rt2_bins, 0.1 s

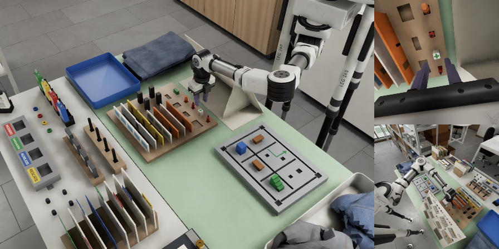R 556 -291 98, 0 0 -100, -97 23 0, 35. Base. Camera 1493 403 1138, -54 -45 -71, -64 77 0

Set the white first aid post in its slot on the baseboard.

0 128 128 119 128 128 128 173 128 128 128
